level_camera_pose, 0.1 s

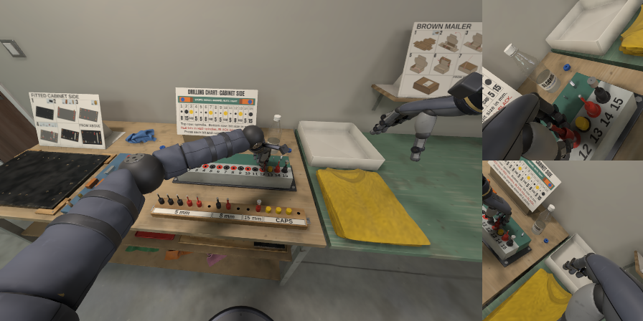R 397 244 348, 0 100 0, -18 0 98, 96, tips 15 -12 123, 21 106 124, 4 106 125, -13 107 122, -28 104 102. L 95 473 511, 0 100 0, -46 0 -89, 9, tips 14 -33 124, 21 -60 126, 3 -55 125, -13 -52 121, -28 -54 109. Base. Camera 580, 0 66 75, 100 0 0
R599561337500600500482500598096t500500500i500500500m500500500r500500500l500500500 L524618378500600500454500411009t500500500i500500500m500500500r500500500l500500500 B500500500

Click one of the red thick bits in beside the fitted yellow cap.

L524618378500600500454500411000t502480493i499515494m501506497
